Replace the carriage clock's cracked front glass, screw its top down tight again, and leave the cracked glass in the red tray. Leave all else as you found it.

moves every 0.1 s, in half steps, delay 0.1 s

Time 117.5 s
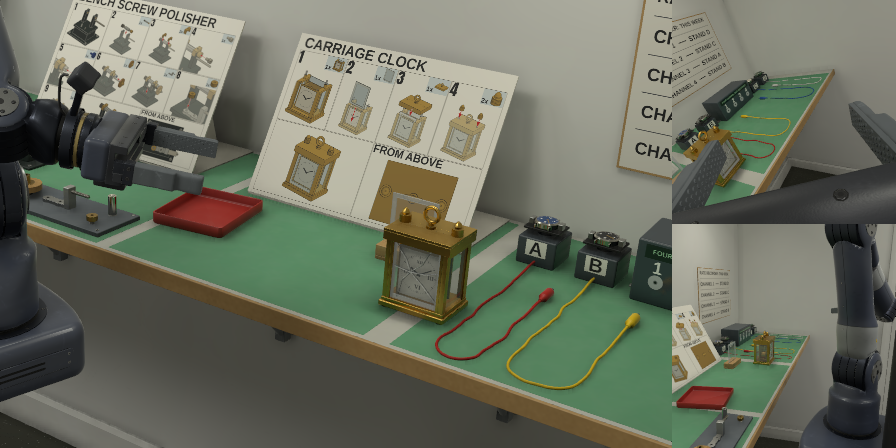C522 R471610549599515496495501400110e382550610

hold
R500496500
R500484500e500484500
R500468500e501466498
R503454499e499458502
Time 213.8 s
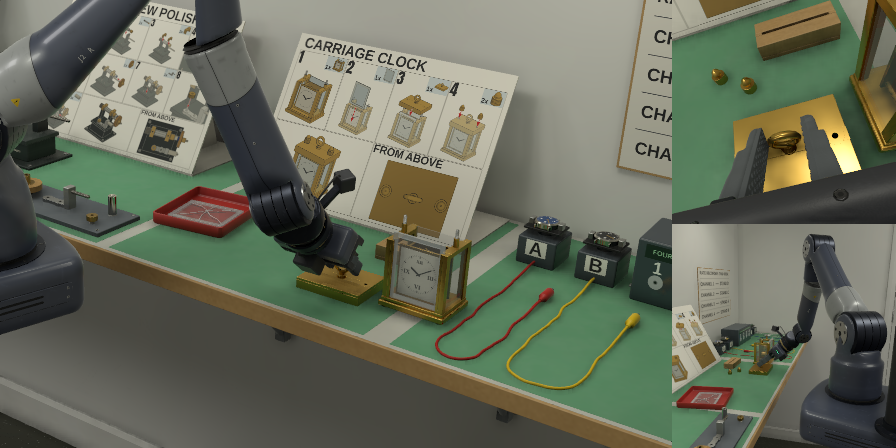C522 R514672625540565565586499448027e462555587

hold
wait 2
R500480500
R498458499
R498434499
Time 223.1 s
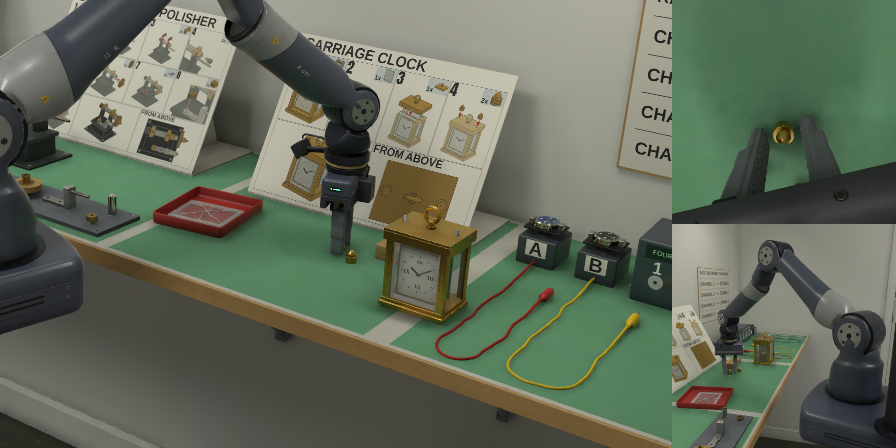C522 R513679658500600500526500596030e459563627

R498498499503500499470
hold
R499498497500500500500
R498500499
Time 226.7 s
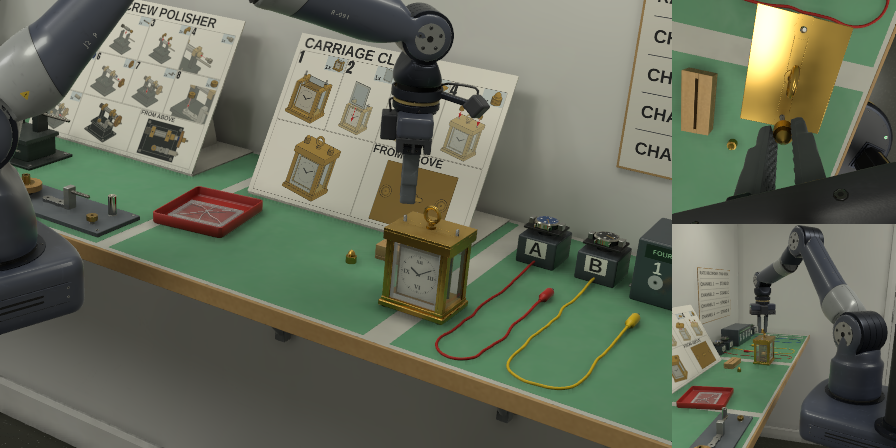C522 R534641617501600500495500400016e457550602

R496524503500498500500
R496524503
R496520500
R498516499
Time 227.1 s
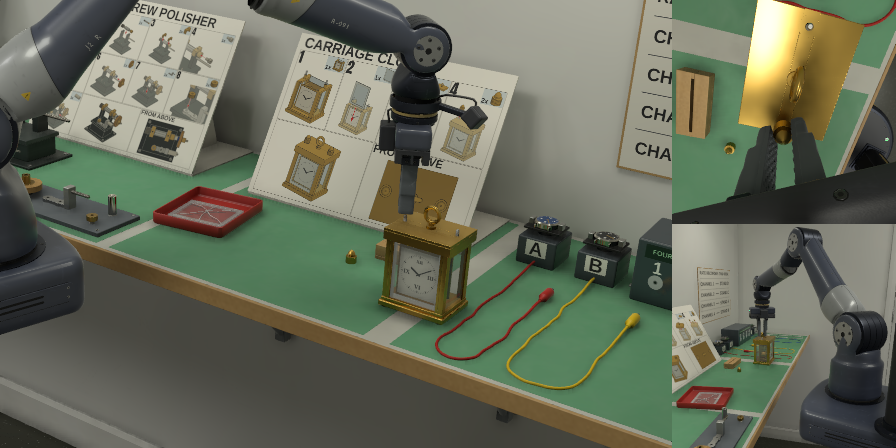C522 R534646618501600500496500400016e458551602

R498514499
hold
R498502499
hold
hold
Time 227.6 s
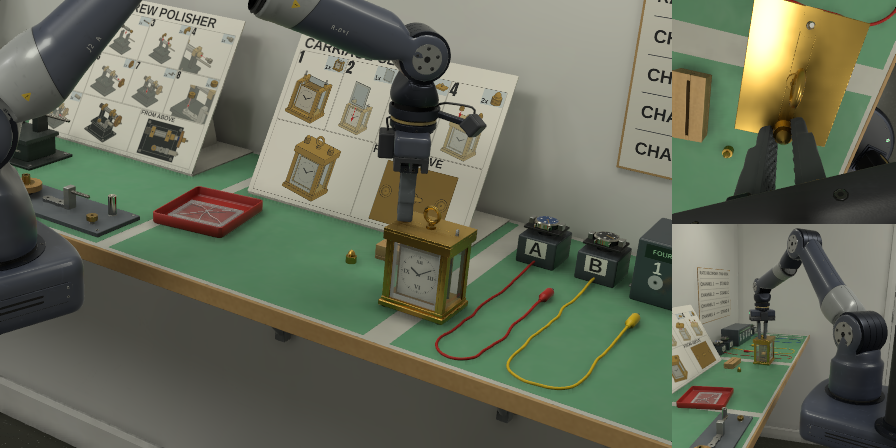C522 R534648618501600500496500400016e459552602

R498502499500546500500
R497502501500592500500
R499502502500608500500
R499502502500612500500
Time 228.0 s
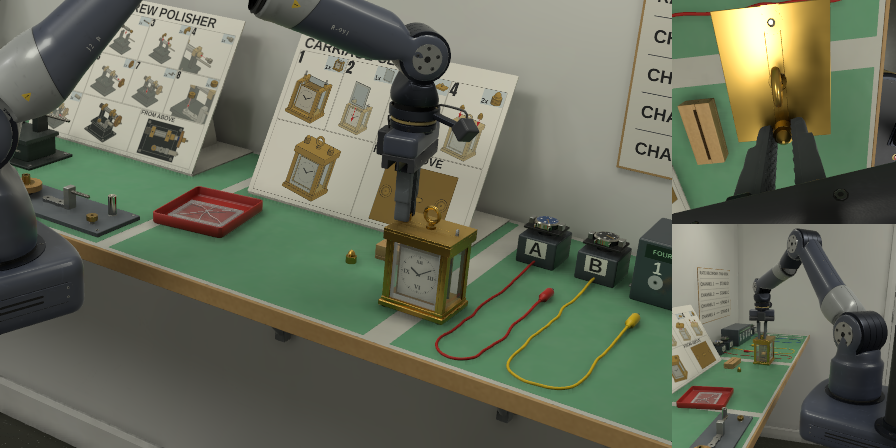C522 R534648618501600500446501416016e459552602

R499502502501612498500
R499502502501612498500
R499502502500610500500
R499502502500612500500
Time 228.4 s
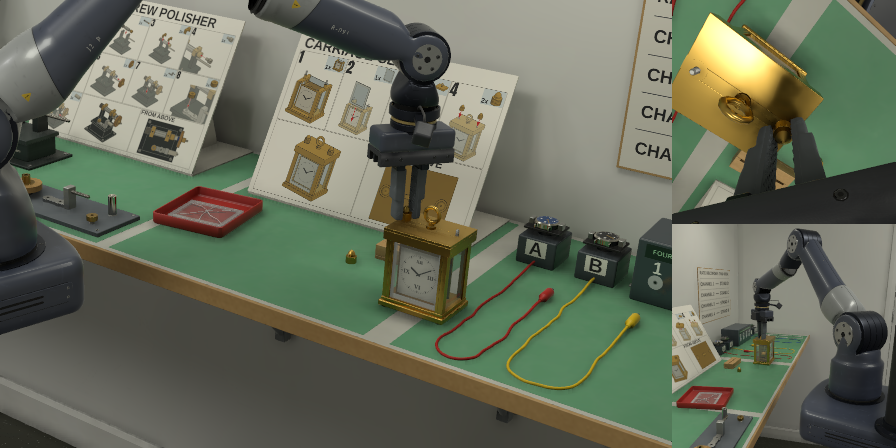C522 R534648618501600500404501474016e459552602

R499502502500612500500
R501502503500612500500
R501502503500612500500
R501502503500610500500
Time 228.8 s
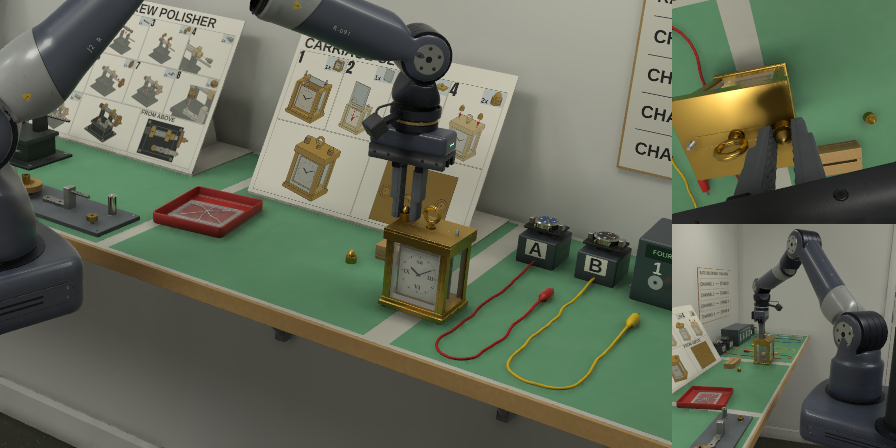C522 R534648618501600500416501554016e459553602

R502502501501610498500
R502502501501612498500
R502502501501612498500
R502502501501612498500
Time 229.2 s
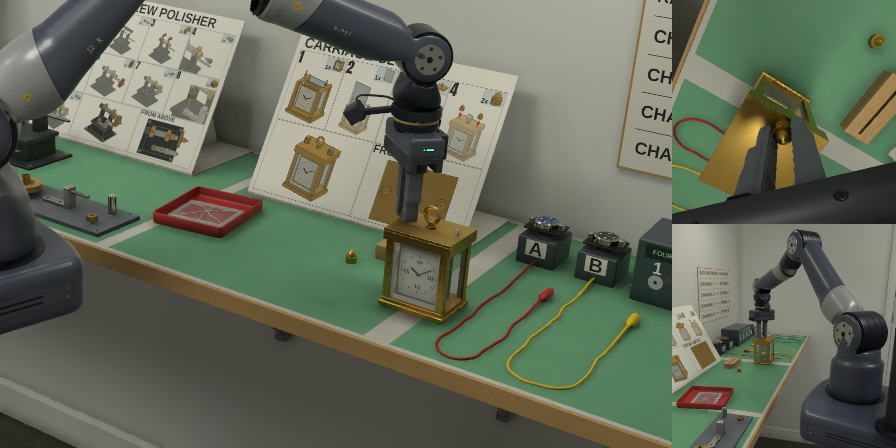C522 R534648618501600500482500598016e459553602

R502502501501610498500
R500502500500612500500
R500502500500612500500
R500502500501612498500
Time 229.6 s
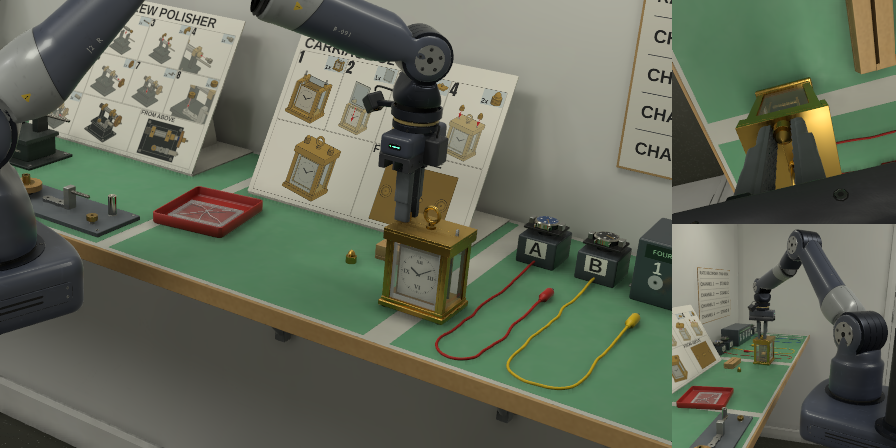C522 R534648617501600500568499573016e459553602

R500502500499610497500
R500502500498610499500
R500502500500612500500
R500502500501612498500
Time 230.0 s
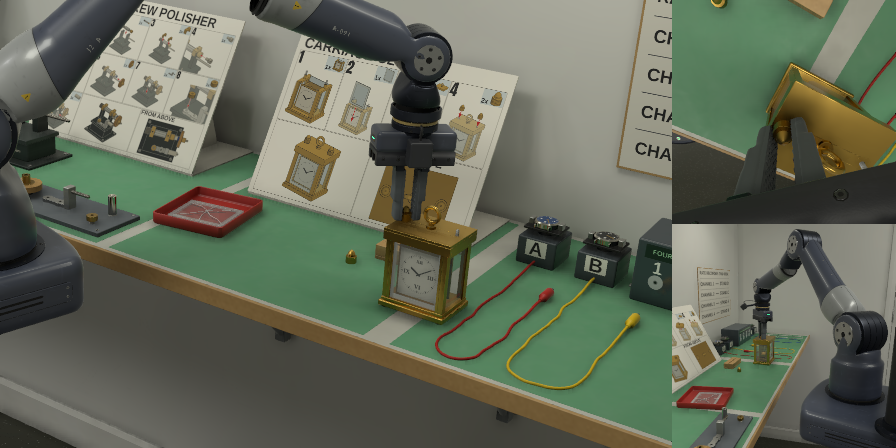C522 R534648617501600500600499510016e459553602

R498502499501610498500
R498502499500612500500
R498502499498612499500
R498502499498602499510
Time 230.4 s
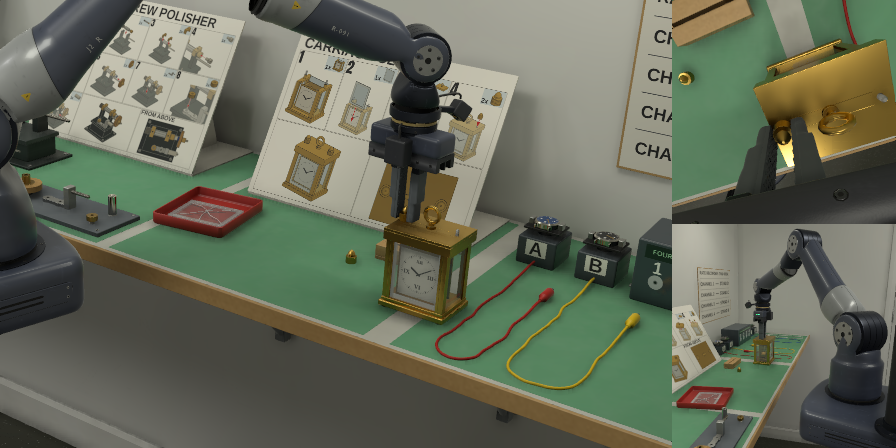C522 R534648617501600501574500433016e459552602

R498502499500566500506
hold
hold
R500498500498492499500
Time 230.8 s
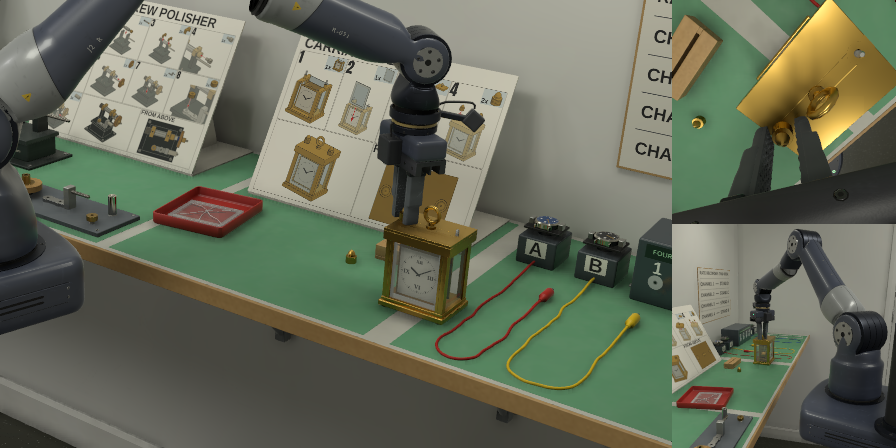C522 R534649617501600501543500410022e459553602

R500498500500454500500
R498498499500414500500
R498498499500394500500
R499498502500390500500
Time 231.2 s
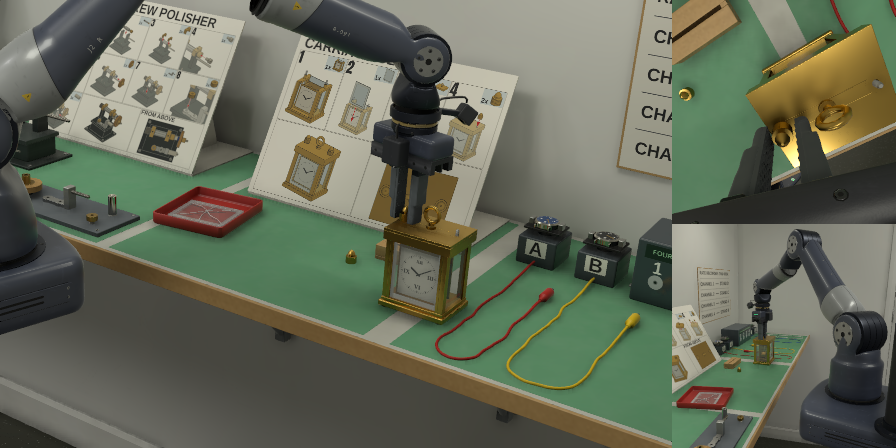C522 R534648617501600500577499436022e459553602

R499498502502388501500
R498498499502388501500
R498498499500390500500
R498498499500392500500
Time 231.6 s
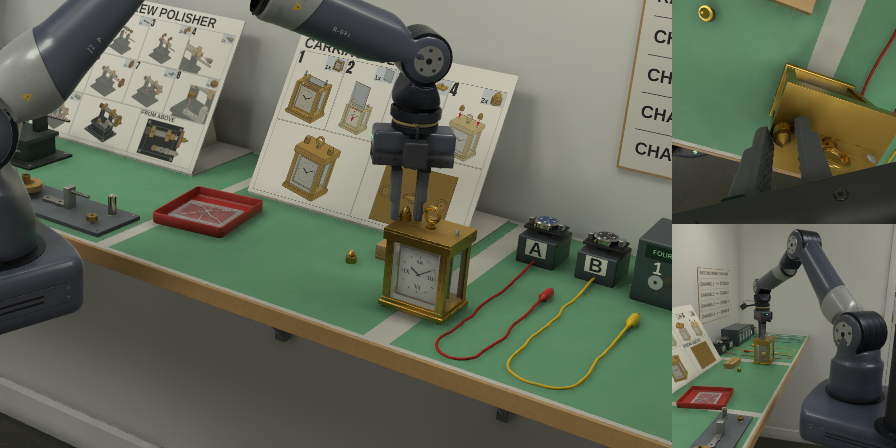C522 R534648618501600500599499514022e459553602

R497498501500390500500
R498498499502390501500
R497498501502390501500
R498498499500388500500
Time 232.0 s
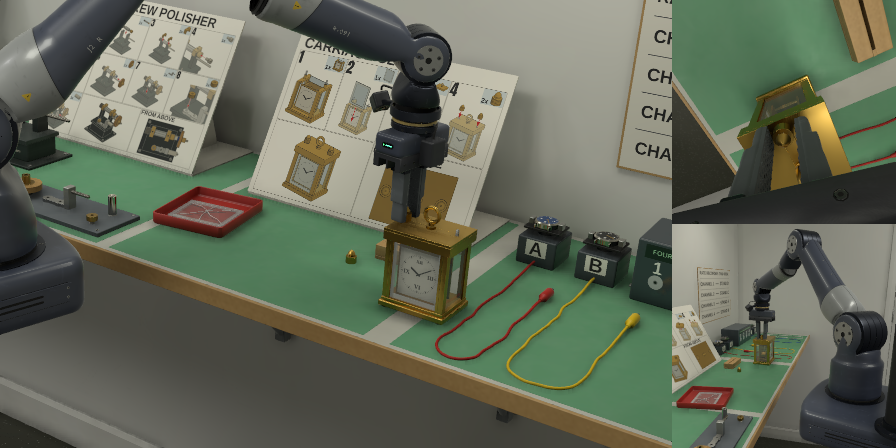C522 R534648618501600501556499583022e459553602

R498498499500390500500
R498498499500390500500
R498498499500390500500
R497498501500390500500
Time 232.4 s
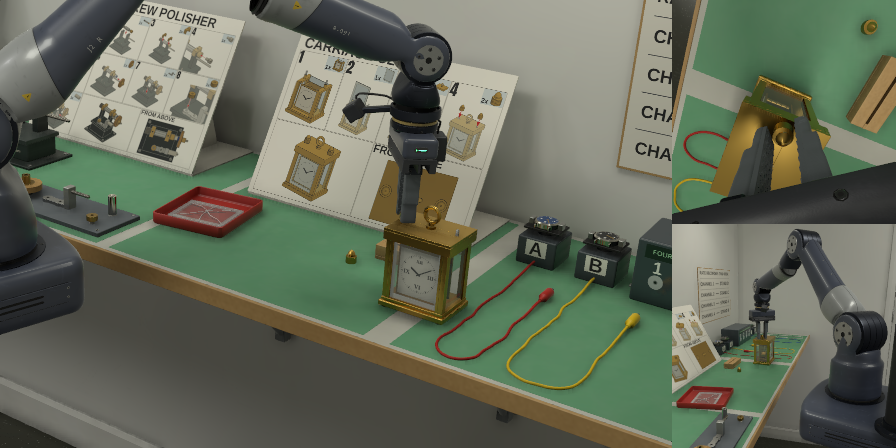C522 R534648618501600500467500594022e459553602

R498498499500390500500
R498498499500390500500
R498498499500388500500
R498498499500396500478
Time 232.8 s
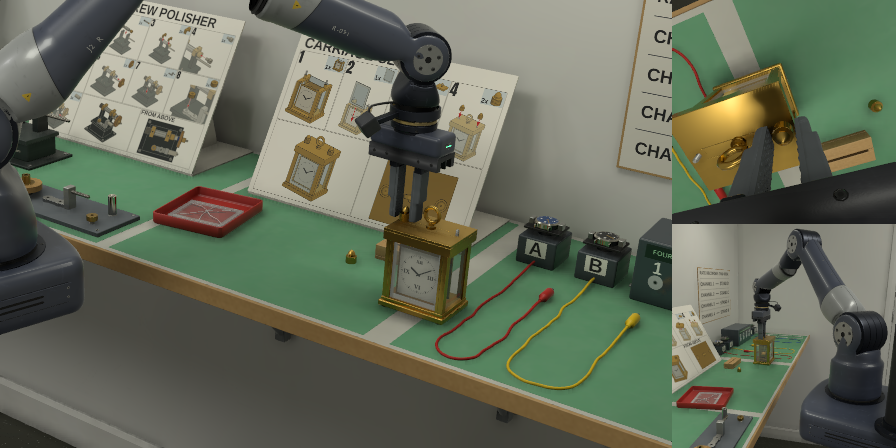C522 R534648618501600500413501549022e459552602

R498498499500436500500
R498498499500476500500
hold
R498498499500508500500
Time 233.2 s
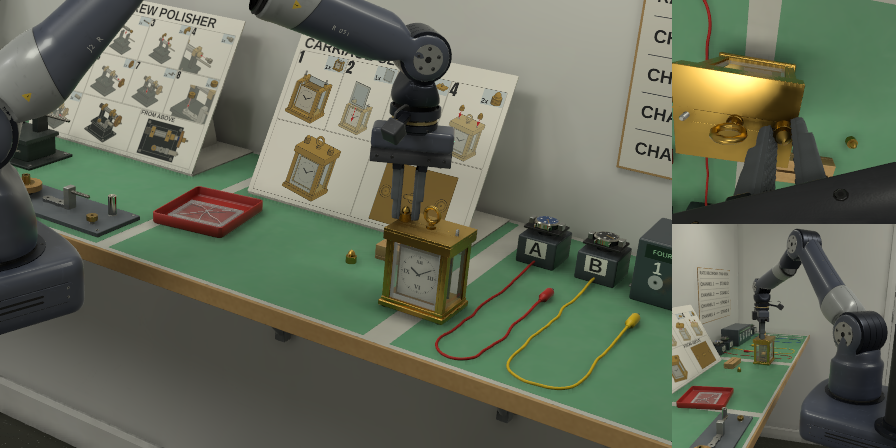C522 R534648618501600500401501511016e459552602

R498498499500548500500
R498498499500588500500
R498498499500606500500
R498498499500610500500
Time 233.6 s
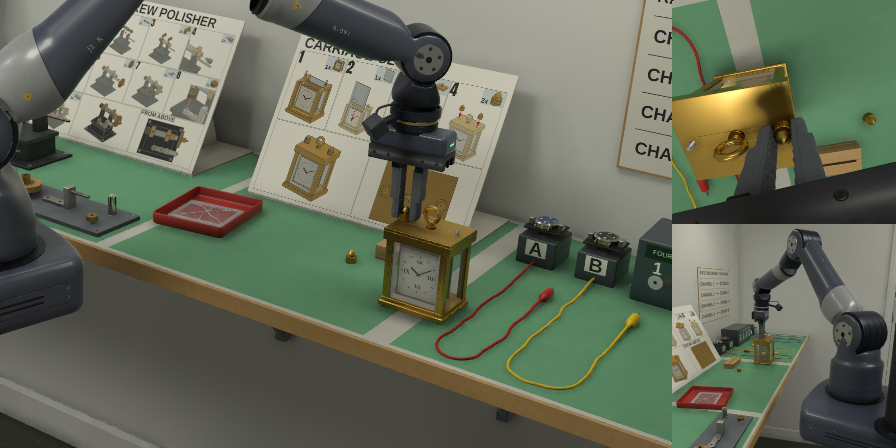C522 R534648618501600500421501561016e459553602

R497498501500610500500
R497498501500610500500
R497498501500610500500
R499498502500610500500
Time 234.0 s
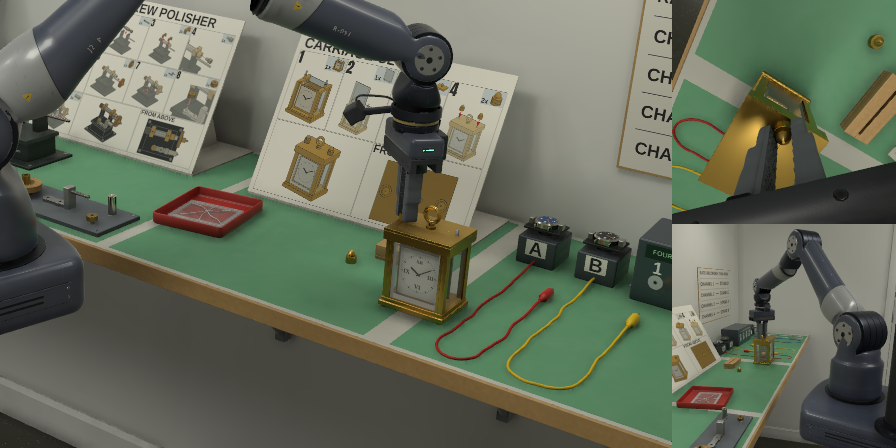C522 R534648618501600500492500600016e459553602

R499498502500610500500
R499498502500610500500
R499500502500610500500
R499500502498612499500
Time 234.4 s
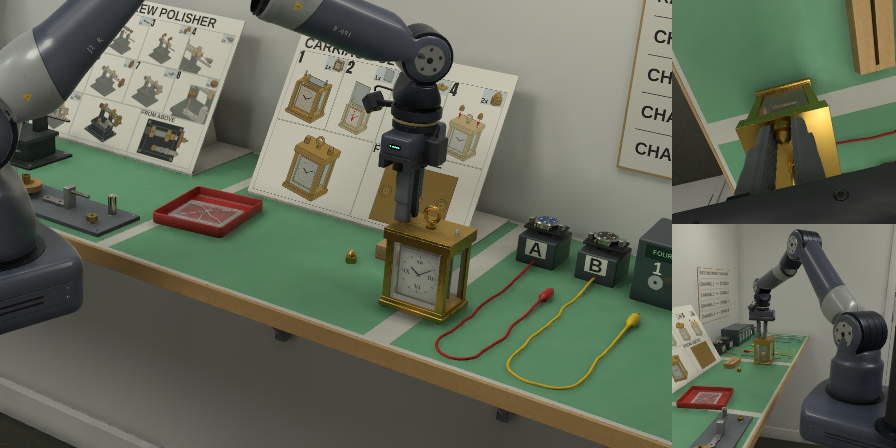C522 R534648617501600501560499580016e459553602

R499500502498610499500
R499500502501610498500
R499500502501608498500
R501498503501610498500
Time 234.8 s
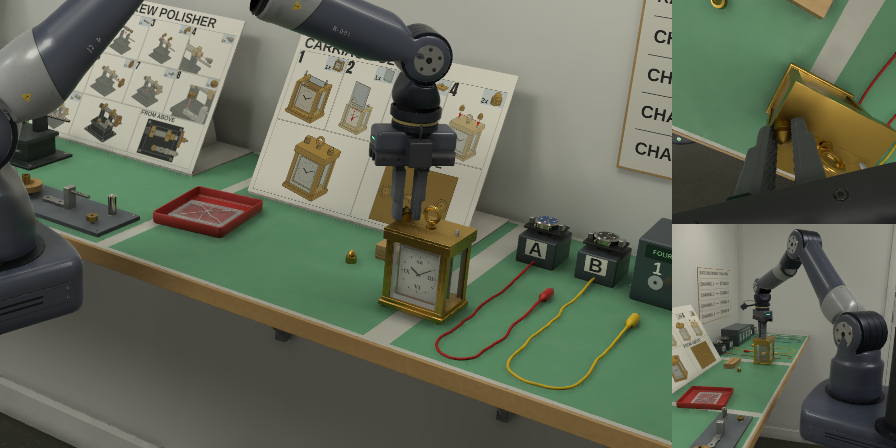C522 R534648617501600500600499510016e459553602

R502498501500610500500
R502498501501612498500
R500498500499612497500
R501498498498602499500
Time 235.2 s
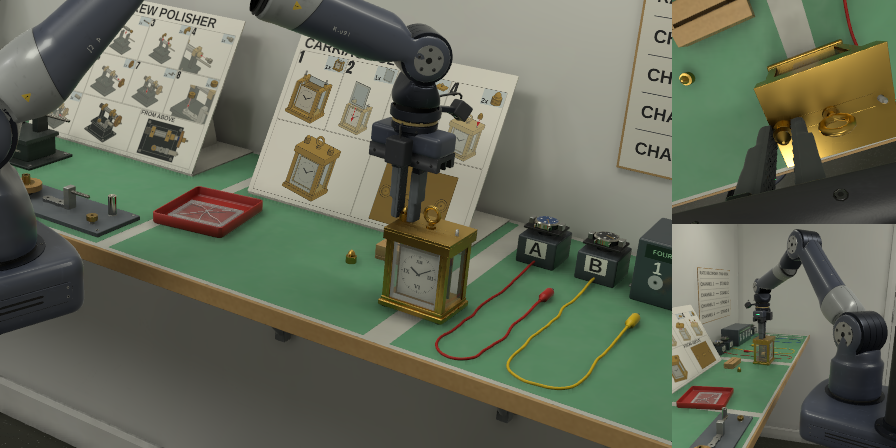C522 R534648618501600501574500433016e459553602

R501498498498564499500
hold
R501498498501504498500
hold
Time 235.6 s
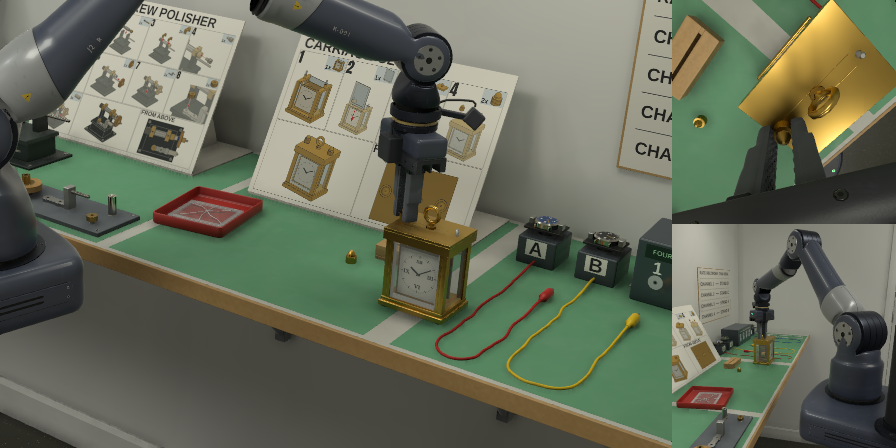C522 R534648618500600501543500410016e459553602

hold
R501498498498498499510
R501498498498498499506
R500500500500492500500
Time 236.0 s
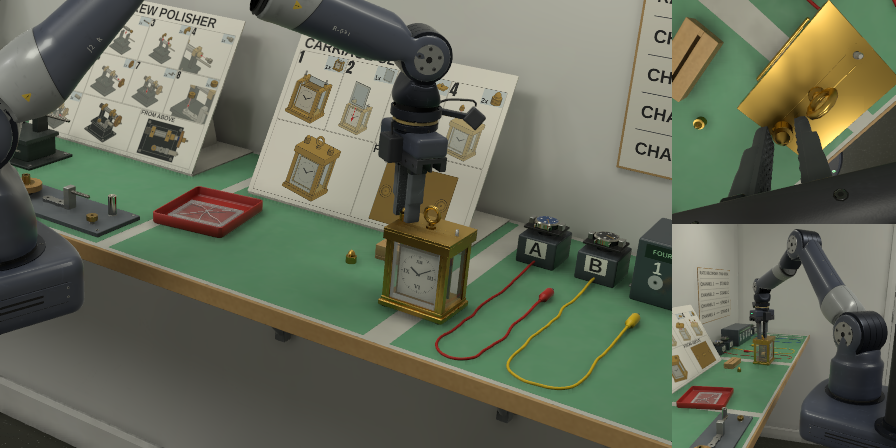C522 R534648618501600500543500410023e459553602

R498500499501454498500
R498500499501412498500
R498498499500392500500
R500498500500388500500
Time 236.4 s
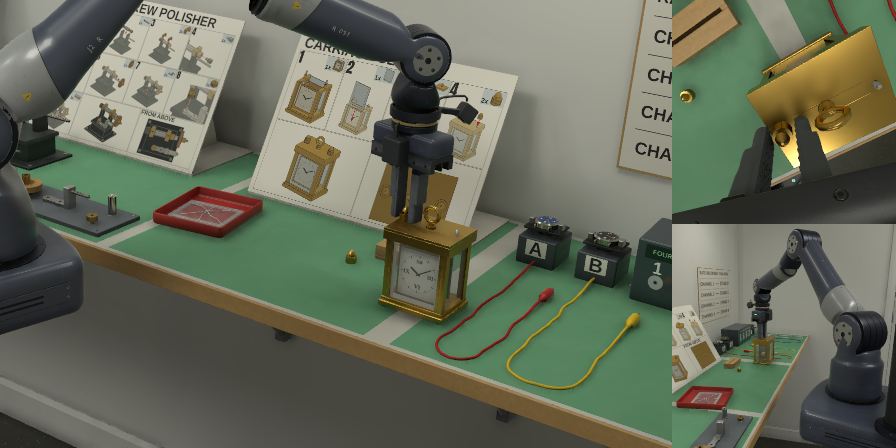C522 R534648618502600500577499436022e459553602

R500498500502390501500
R498498499502390501500
R498498499500390500500
R497498501500388500500
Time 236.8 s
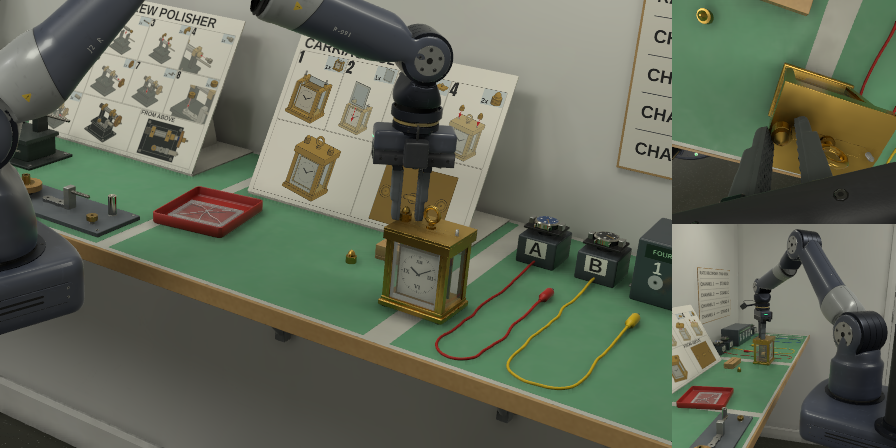C522 R534648618501600501599499514022e459553602

R497498501500390500500
R497500501500392500500
R497500501500390500500
R498498499500390500500
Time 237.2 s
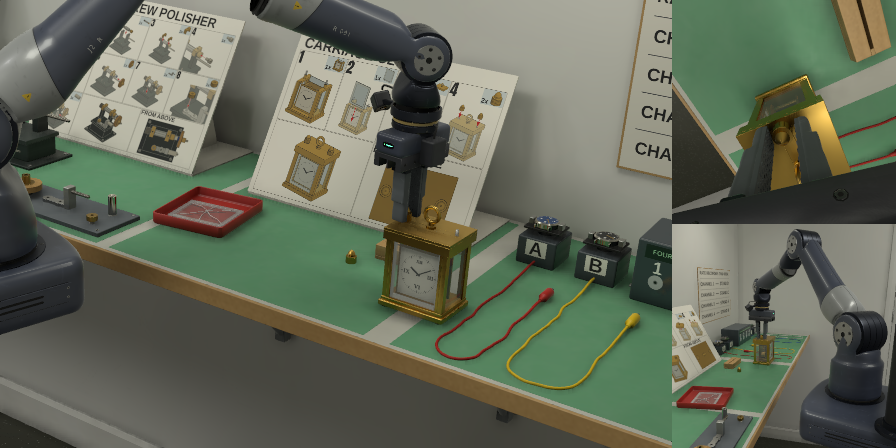C522 R534648618501600501548499588022e459553602

R498498499500390500500
R496498498500390500500
R496498498500390500500
R498498499500392500500
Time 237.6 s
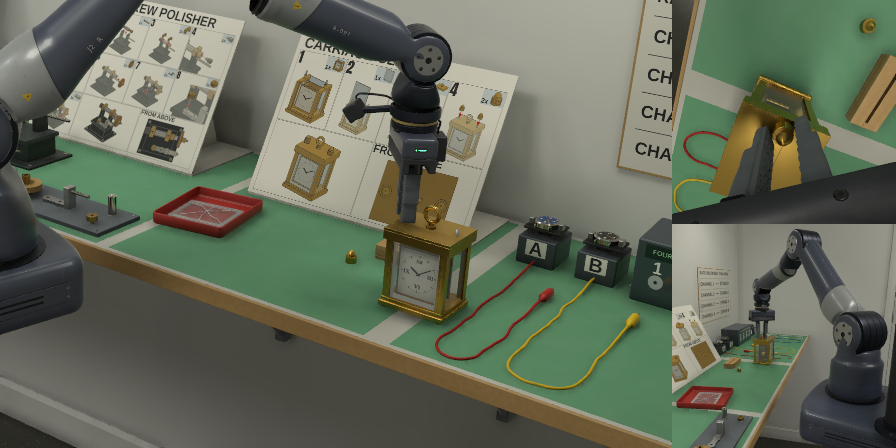C522 R534648618501600500478500597022e459553602

R498498499500390500500
R498500499500388500500
R496498498500390500500
R496498498500390500500
